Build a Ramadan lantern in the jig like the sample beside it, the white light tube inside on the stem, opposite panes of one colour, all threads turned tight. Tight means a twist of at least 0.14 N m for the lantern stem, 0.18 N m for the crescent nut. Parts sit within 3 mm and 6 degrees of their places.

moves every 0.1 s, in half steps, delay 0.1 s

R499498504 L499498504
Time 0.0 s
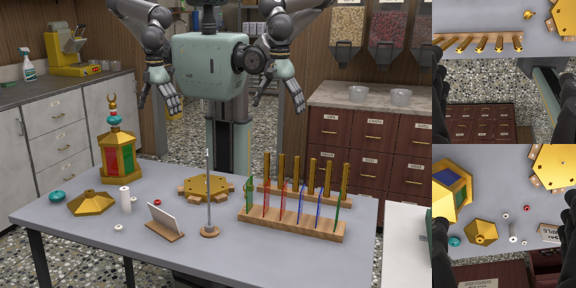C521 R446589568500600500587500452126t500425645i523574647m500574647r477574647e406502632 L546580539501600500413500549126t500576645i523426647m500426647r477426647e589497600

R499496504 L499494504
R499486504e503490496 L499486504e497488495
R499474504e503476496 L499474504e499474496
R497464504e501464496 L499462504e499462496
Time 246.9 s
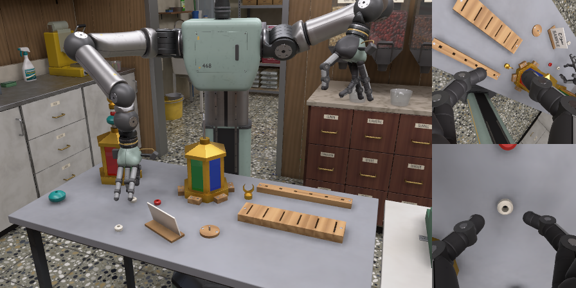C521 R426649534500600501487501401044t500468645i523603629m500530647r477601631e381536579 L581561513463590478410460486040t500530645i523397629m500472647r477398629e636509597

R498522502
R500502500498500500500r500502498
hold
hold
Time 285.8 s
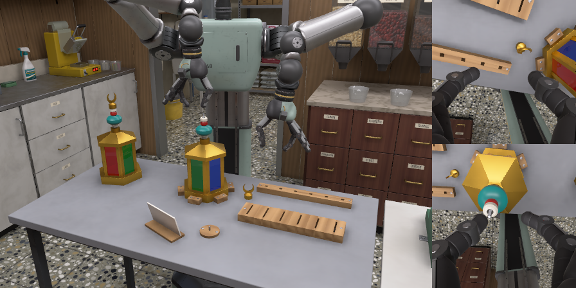C521 R478579549503600502405502530039t500471645i523598633m500528647r477595636e411488579 L541612531486599498403487520056t500537645i523397629m500464647r477398629e615512566

R376460475503550480500e393524573 L430602531501520484500
R378464476501552482500i500502498e409514584 L439598528500518486500
R378468476499552482500e419522582 L449590528500518488500
R381472474497550481500r500501499e425538573 L468570519499512494500
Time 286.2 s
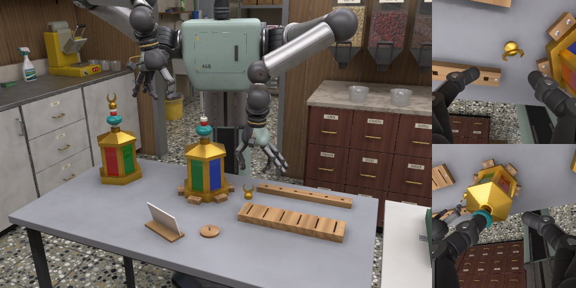C521 R451571542519598500424514563040t500471645i523602630m500528647r477602630e387493595 L526635537498600501406498534056t500537645i523397629m500464647r477398629e592520550

R379476474497550483500e435546564 L488548508498504498500
R379476472494552485500e443548562 L500524502
R383476472492550485500e454548557
R387478475490548486500e463544553
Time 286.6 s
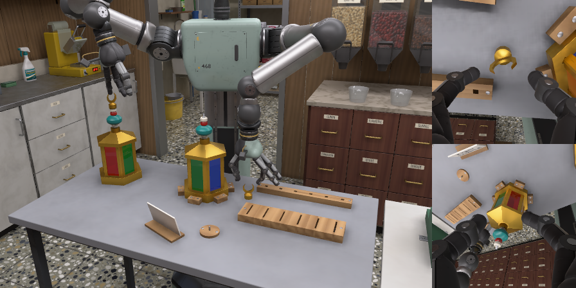C521 R424566535530595487456525586040t500470645i523602629m500528647r477602629e371503611 L523644539500600500407500537056t500538645i523397629m500464647r477398629e583527545

R398480479490542488500
R426484484493532493500
R455490489495520495500
R483494495496510499500
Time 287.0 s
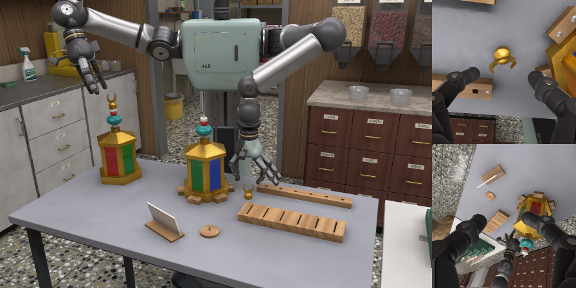C521 R403562530533590472485534593040t500470645i523602629m500528647r477603629e364513622 L523643539500600500407500537056t500538645i523397629m500464647r477398629e583527545

R498496500
hold
hold
hold
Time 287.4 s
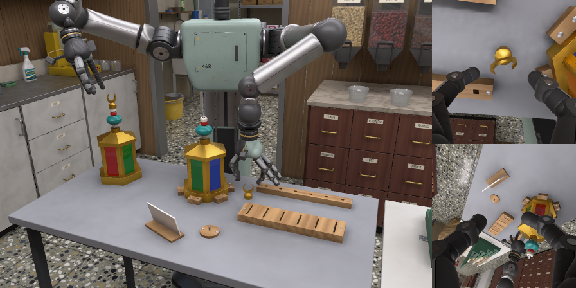C521 R402562530532590471487535593040t500470645i523602629m500528647r477603629e363513622 L523643539500600500407500537056t500538645i523397629m500464647r477398629e583527545

hold
R506498501
L504500501
hold
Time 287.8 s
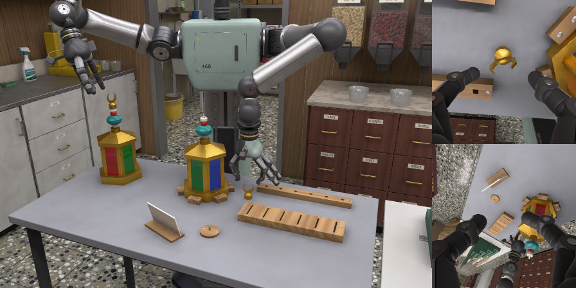C521 R402562530532590471487535593040t500470645i523602629m500528647r477603629e364513622 L523643539500600500407500537056t500538645i523397629m500464647r477398629e583527545

R504496503
hold
hold
L502518502500502500500t500496500m500503500
L502538502t500495500m500505500
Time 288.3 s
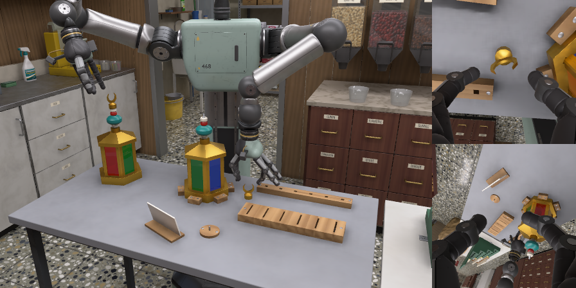C521 R403562530532590471487535593040t500470645i523602629m500528647r477603629e364513622 L523644539500600500407500537056t500538645i523397629m500464647r477398629e583527545

L502554502t500495500m500505500e493552493
L504558501t500495500m500505500e499558494
L504546501t500495500m500505500e499540496
L502528502t500495500m500505500e496522497
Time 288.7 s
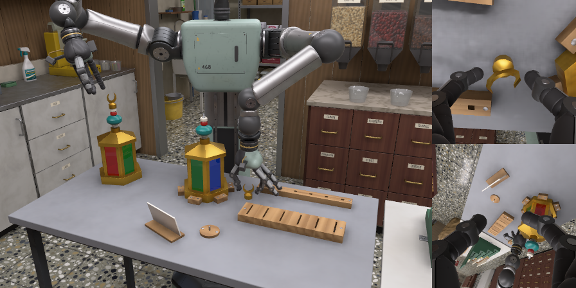C521 R402562529532590471487534593040t500470645i523602629m500528647r477603629e364513622 L524654539500600501407500538046t500533645i523397629m500469647r477398629e582537544

L501512504t500495500m500505500
Lt500495500m500505500
Lt500495500m500505500
Lt500495500m500505500
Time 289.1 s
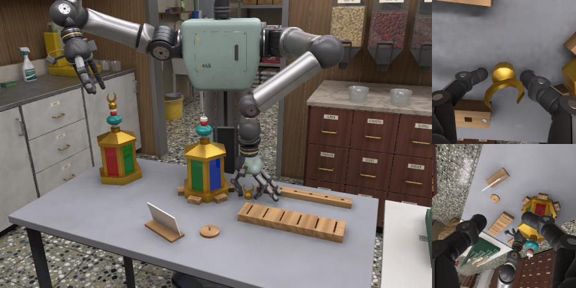C521 R402562530532590471487535593040t500470645i523602629m500528647r477603629e364513622 L523658539500600500407500538034t500527645i523397629m500475647r477398629e582539544

Lt500495500m500505500
Lt500495500m500505500
R504498503 Lt500495500m500505500
Lt500495500m500505500
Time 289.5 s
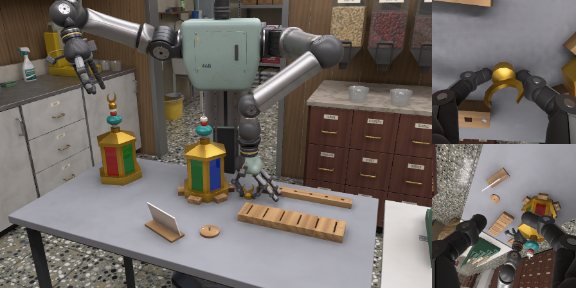C521 R403562529532590471487535593040t500470645i523602629m500528647r477603629e364513622 L523658539500600500407500538025t500522645i523397629m500479647r477398629e582539544

Lt500496499m500506498
Lt500491496i500503503m500515494r500504503
Lt500486494i500506505m500523490r500506505
Lt500485494i500506505m500523490r500506505
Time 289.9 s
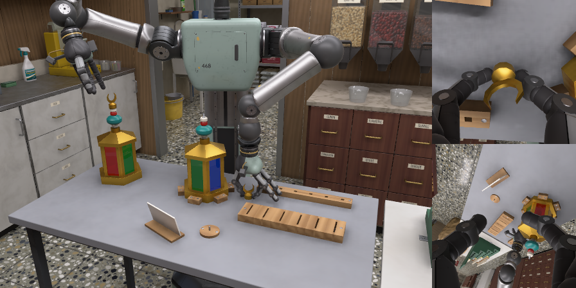C521 R403562530532590471487535593040t500470645i523602629m500528647r477603629e364513622 L523658539500600500407500538022t500520645i523398630m500481646r477399630e582539544

Lt500485494i500506505m500524490r500506505
Li500506505r500507505
Li500506505r500507504
L502488500i500506504r500507504
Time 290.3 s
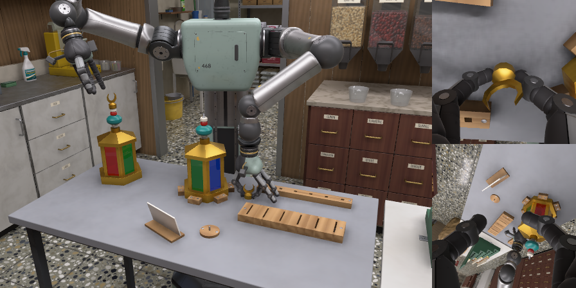C521 R403562529532590471487535593040t500470645i523602629m500528647r477603629e364513622 L523658539500600500407500538020t500519644i523405636m500482646r477406636e582540544

L502474502500498500500r500507504
L500454502500482500500i500503502r500506503
L497438504500460500500i500504502r500506503
L493428505500434500500i500504502r500505503
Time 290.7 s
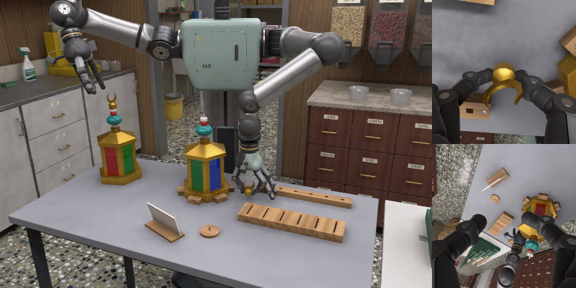C521 R403562529532590471487535593040t500470645i523602629m500528647r477603629e364513622 L523653539500600500405500533020t500519644i523411640m500482646r477415641e583537544

L491424507500416500500
L491424507500410500500i500504502r500504502
L491424507500408500500e503468507
L491424505500406500500i500504502e497460508
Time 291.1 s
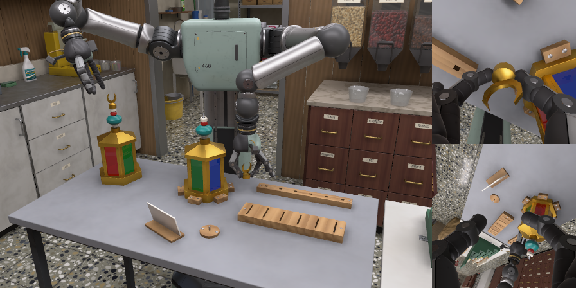C521 R403562530532590471487535593040t500470645i523602629m500528647r477603629e364513622 L521637540500600500403500476020t500519644i523416642m500482646r477420644e586531546

L491424507502406500500e494448509
L491424507502406500500i500503501r500501501e494444511
L489426506500408500500e488436514
L491424507500406498500i500503501e489438516
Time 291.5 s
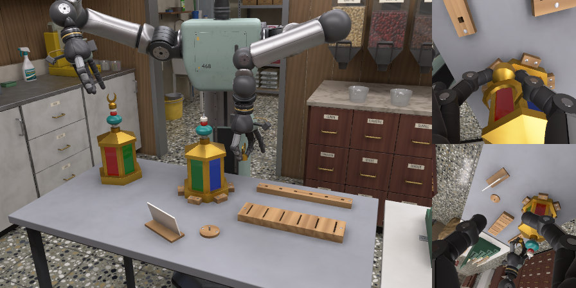C521 R403562529532590471487535593040t500470645i523602629m500528647r477603629e364513622 L519621540500600500441500419020t500519644i523420644m500482646r477422645e586520548

L491422507502406500500e488436522
L491424507502406500500e494444523
L491424507500406500500e492442525
L491424507500406500500e492446525
